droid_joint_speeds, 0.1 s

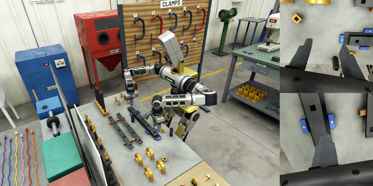R joints 74 47 -74 117 -99 98 -23, 387 -168 115, 0 0 -100, 100 2 0, 0. L joints 126 53 -124 102 -70 82 29, 440 272 209, 0 0 -100, -22 -98 0, 50. Torso joints 389. Base. Camera 955 956 1019, -43 -73 -53, -85 53 -4

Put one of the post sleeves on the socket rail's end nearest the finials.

[0.07, -0.54, -0.07, -0.42, -0.09, 0.04, 0.03, 0.64, -0.06, 0.12, -0.10, -0.08, -0.08, -0.07, 0.35, 0.54, 0.000, 0.000, 0.000, 0.00]
